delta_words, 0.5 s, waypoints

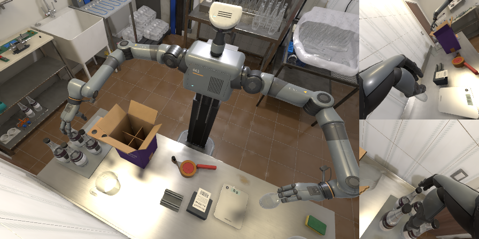R -528 847 519, -6 99 -10, -47 -12 -87, 96, tips 17 -13 121, 29 106 123, 6 107 124, -13 40 67. L 500 816 173, -37 93 -2, 93 37 7, 20, tips 17 -28 124, 25 -65 125, 6 -65 125, -14 -66 121. Base. Camera 1195, 4 83 56, 100 -4 0

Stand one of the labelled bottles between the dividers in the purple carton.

R right 3 down 55 away 2 tipaway 0 close 39t500526502i498478501m500478500r500500500 L close 1t500500500i500499501m500500500r500500500 B500500500
